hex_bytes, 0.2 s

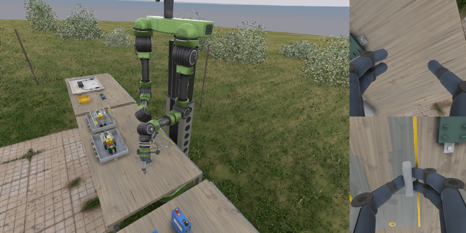R -137 832 986, 1 99 -12, -80 -6 -60, 5, tips 0 -11 144, 12 12 146, -12 12 146. L -137 792 685, 1 100 1, -1 1 -100, 61, tips 0 40 146, 12 -38 147, -12 -39 147. Base. Camera 1800, 2 54 84, 100 -4 0

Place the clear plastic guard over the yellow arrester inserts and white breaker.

77B8E36EB64A9B9640FFF8008008008008008008008008007FF7FB7FD80080080083E800800800800800800800800800800800800
